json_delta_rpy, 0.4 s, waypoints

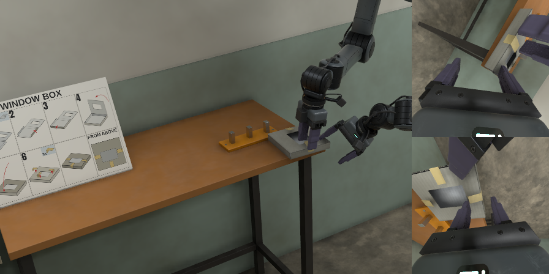R 443 -126 847, 10 -12 -99, 14 98 -10, 46. L 352 -112 798, 35 -67 -66, 31 -58 75, 87. Base. Camera 1454 1162 1709, -41 -79 -45, -86 50 -9

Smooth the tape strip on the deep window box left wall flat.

{"right": {"position": {"x": -1.9, "y": -0.6, "z": 1.1}, "rotation": {"roll": 0.3, "pitch": 0.0, "yaw": -3.0}}, "left": {"position": {"x": -1.8, "y": 1.5, "z": -4.5}, "rotation": {"roll": 1.0, "pitch": 0.5, "yaw": -0.1}, "grip": 0.91}, "base": {"forward": -0.1, "left": 0.0, "turn_left": 0.0}}
